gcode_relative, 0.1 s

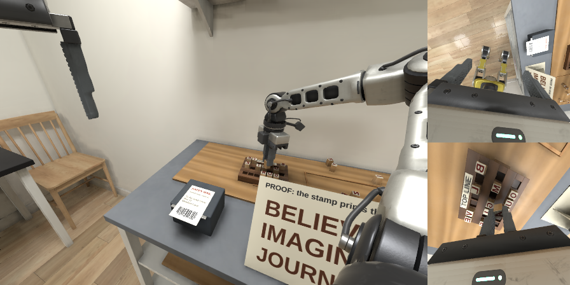R 362 -507 95, 0 0 -100, -91 42 0, 17. L 341 5 356, 0 0 -100, 0 -100 0, 110. Base. Camera 112 -57 396, 71 -56 -43, -62 -78 0

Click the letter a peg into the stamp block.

T1 G91 G1 X-0.7 Y-5.1 Z0.9 A0.1 B0.1 C-7.9 S8.9
